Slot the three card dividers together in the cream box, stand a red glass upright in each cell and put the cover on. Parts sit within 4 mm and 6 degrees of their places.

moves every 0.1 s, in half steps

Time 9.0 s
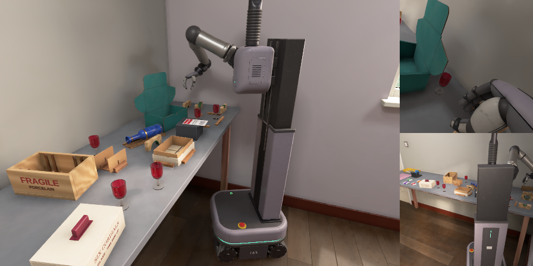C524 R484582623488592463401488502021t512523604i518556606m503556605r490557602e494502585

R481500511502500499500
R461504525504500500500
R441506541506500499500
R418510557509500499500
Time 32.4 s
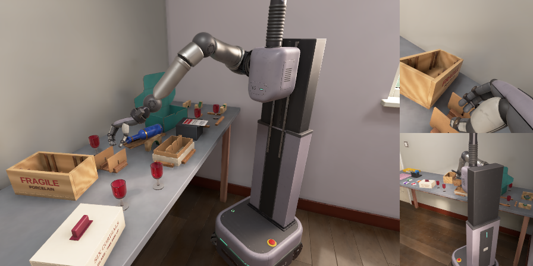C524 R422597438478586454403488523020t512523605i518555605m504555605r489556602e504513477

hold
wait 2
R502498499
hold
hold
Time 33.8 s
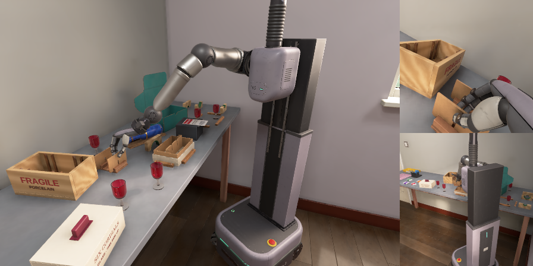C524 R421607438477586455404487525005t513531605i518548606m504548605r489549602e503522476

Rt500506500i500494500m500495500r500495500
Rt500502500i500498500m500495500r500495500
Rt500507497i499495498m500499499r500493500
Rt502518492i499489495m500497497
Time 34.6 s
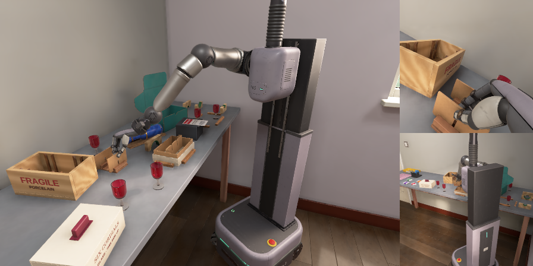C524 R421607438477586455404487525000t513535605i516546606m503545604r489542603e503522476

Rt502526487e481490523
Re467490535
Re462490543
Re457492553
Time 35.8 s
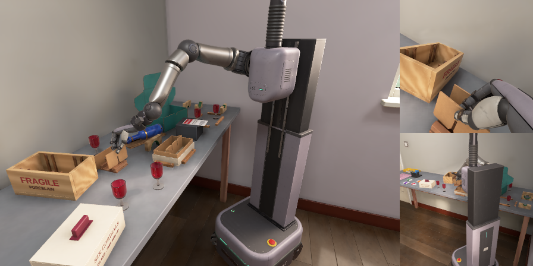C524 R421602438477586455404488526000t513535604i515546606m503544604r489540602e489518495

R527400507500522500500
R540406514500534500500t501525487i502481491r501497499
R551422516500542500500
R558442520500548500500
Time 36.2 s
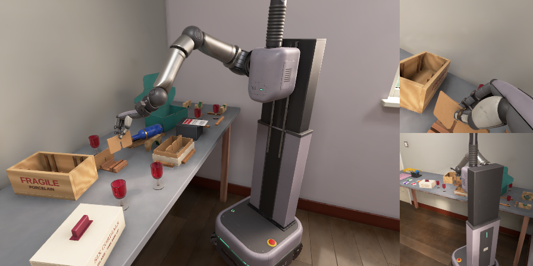C524 R427588440469586459410488542000t513535604i516546606m503544604r489540602e494506495

R559460519500550500500
R559472519499550498500
R559480519502550499500
R559486519502550499500t499525487i500482491m501496498r501497499
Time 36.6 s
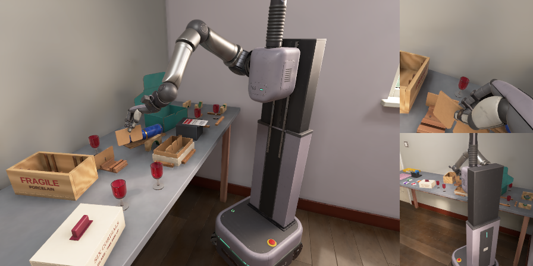C524 R435583444460586469425489565000t513535604i516546606m503544604r489540602e498500492

R559490519502550499500
R559492519500550500500
R558494517500550500500i499483492
R558496517500550500500
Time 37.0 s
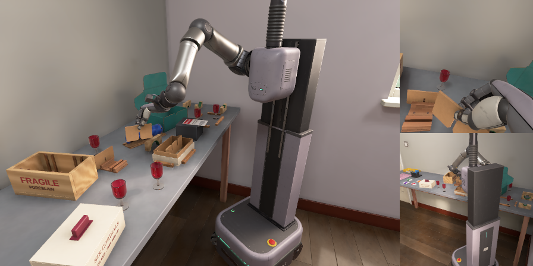C524 R444582447453586480445489583000t513535604i517546606m504544605r489541603e501500488

R557498518500550500500
R557498518500550500500
R557500518500548500500
R557500518500548500500
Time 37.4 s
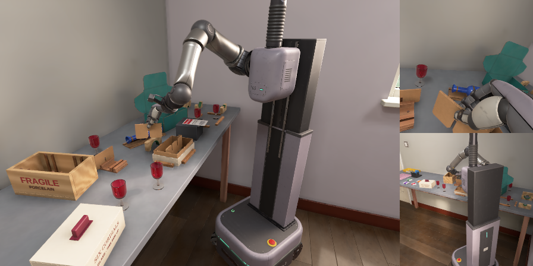C524 R451582450450586492465489593000t513535604i517546606m504544605r489541603e503501485

R557500518500550500500
R557500518500550500500
R557502518499550498500
R557506518499550498500
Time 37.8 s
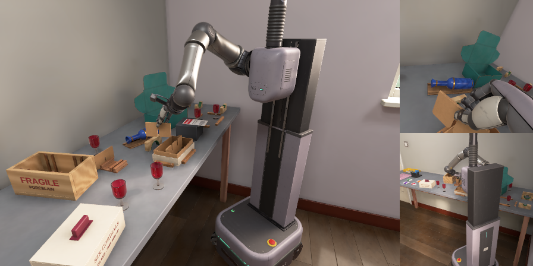C524 R461583453450586506495489599000t513535604i517546606m504544605r489541603e504503482

R555510519500550500500
R552518518500548500500
R548528516500544500500t499525487r501496497
R539534512500536500500
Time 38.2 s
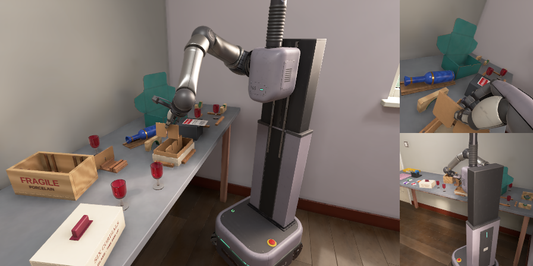C524 R469586457453586519520490597000t513535604i517546606m504544605r489541602e504507481

R526536508
R514530504500512500500m500496498r501495497
hold
hold
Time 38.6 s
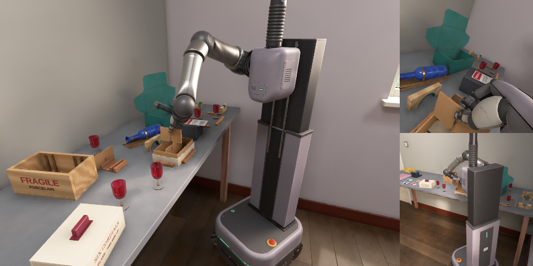C524 R471590457455586522527490596000t513535604i517546606m504544605r489540602e503511479

hold
hold
R503500501503498501500
R503502501504494500500
R502506499510488501500
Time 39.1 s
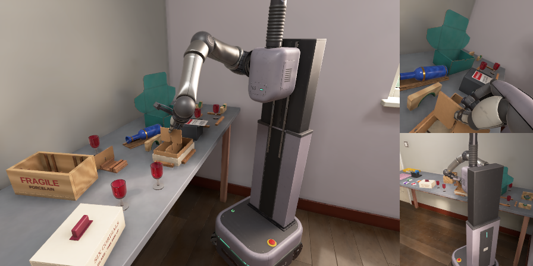C524 R471591457454586523526488596000t513535604i517546606m504544604r489540602e503511479

R502510499512484500500
R502516499513484502500
R502520499510488501500
R502524499
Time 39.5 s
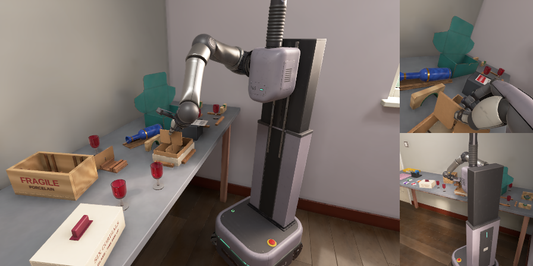C524 R471593457452585524519483597000t513535604i517546606m504544604r489540602e504513477

R502526499503496501500
R502526499
R503524501
R503516501t498525488i499482492
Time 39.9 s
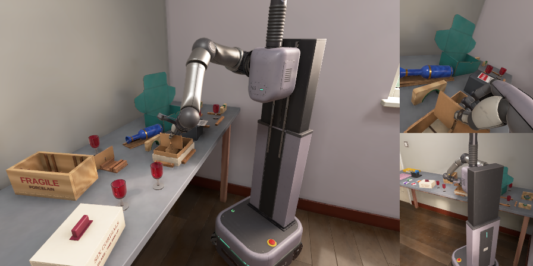C524 R471597457452584525518482597000t513535604i517547606m504544604r489540602e504517476

hold
hold
Rt497526487i497485493m500497499r501496498
hold
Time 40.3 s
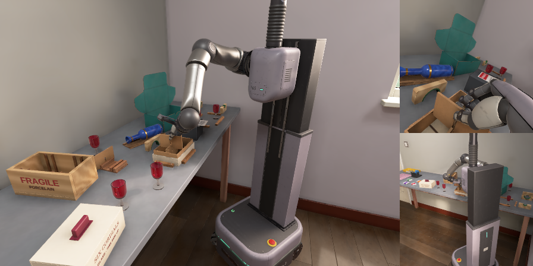C524 R471598457452584524518482597000t513533605i522545605m504544604r489541602e504517475

Ri495488495
Rt498527486i494492497
Ri495490496r502493497
Rt499525487i497484493
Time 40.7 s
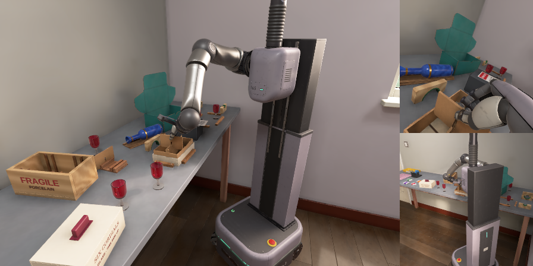C524 R471598457452584524517482597000t512535604i519547606m504545605r489542602e504517475

Rt499524488i498482492
R500500500498502501500i496484493r502493496
R501502502496506500500t499526487i494489495r502492496
R501504502491512501500i497486493
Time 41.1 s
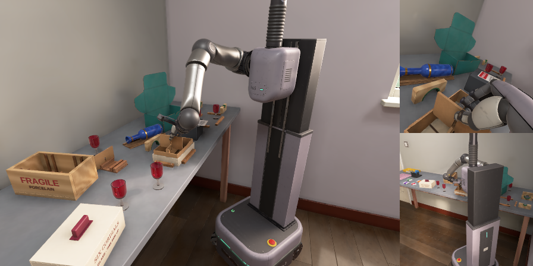C524 R471598457452584524518482597000t512534605i519546606m504545605r489542602e504518475

R504506502489518502500t500526487i498484492
R503508501488518503500
R503510501489516502500
R503514501i500482492
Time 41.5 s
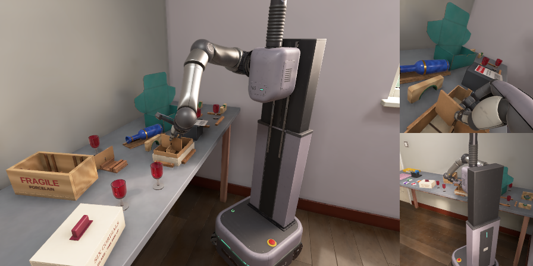C524 R471599458453585524528489595000t512535604i516546606m504544605r489540602e503518477

R503516501
R503514501
hold
hold
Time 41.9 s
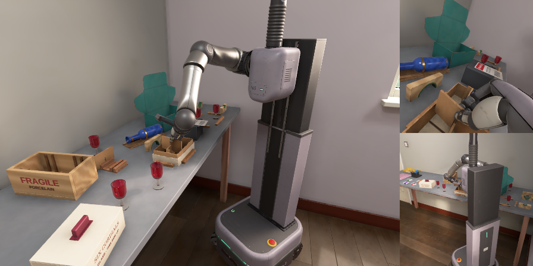C524 R472601458454585523529490595000t512535604i516546606m504544605r489540602e502519477

hold
hold
R502500499499498498500t499522490i500484493m500497499r501495497
R502500499499494498500t498521490i500485493m500498499
R502502499498486497500t498519491i500486494
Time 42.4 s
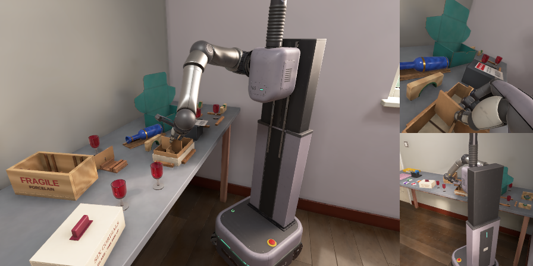C524 R472601458454586523528490595000t512534604i517546606m504545605r489540602e502519477

R500502500500482496500t498519492m500499499r502495498
R500502500500482496500t498518492
R500500500500486496500i499488495
Rt498518493i498490496
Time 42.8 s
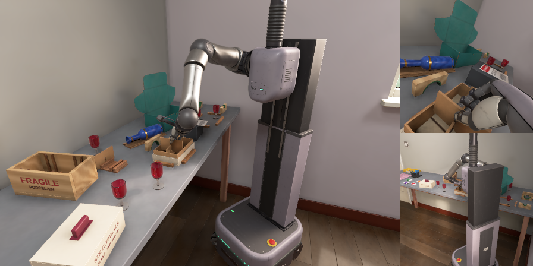C524 R471602458454587518519490598000t512534605i520546606m504545605r489542603e502517477

R500500500499494498500m500499500
hold
R502500499
R502500499500500500500
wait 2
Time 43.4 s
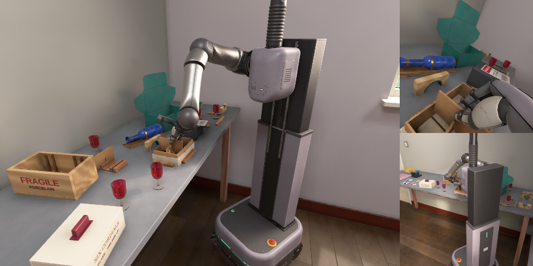C524 R471602457454587517517490598000t512534605i519546606m504545605r489541603e502517478

R503500501498498501500
R503502501496498500500
R501506502494496501500t498517493i498489496r501494497
R501510502492496502500
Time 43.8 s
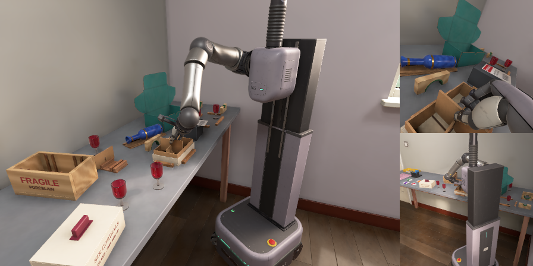C524 R471602458453587515516492598000t512534605i518546606m504545605r489541603e502516478

R501512502
R501514502i499488495e502502496
R501514502
hold
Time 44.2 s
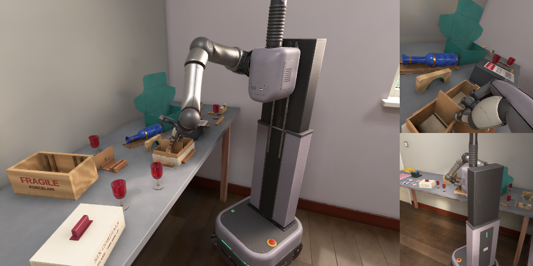C524 R471604458452587513515494599000t513534605i518546606m504544605r489540602e502516478

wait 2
R502500499
R502498499501502497500
R502496499504504495500
R501496497507508496500
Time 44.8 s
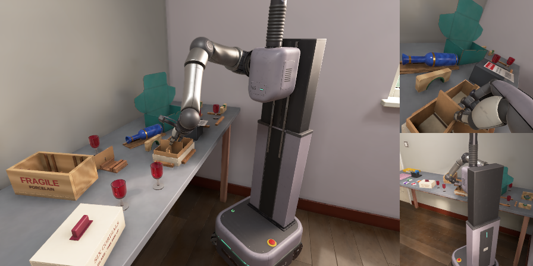C524 R471604458453587513516494599000t513534605i518546606m504544605r489540602e502516478

R501498497509510495500
R499498498507510496500
hold
hold
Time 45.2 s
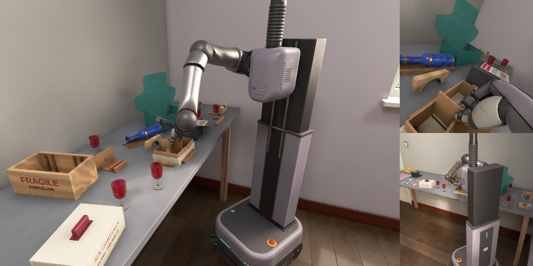C524 R471604457456588518520489597000t512534605i518546606m504545605r489540602e502519477

R502498499502502499500
hold
hold
hold
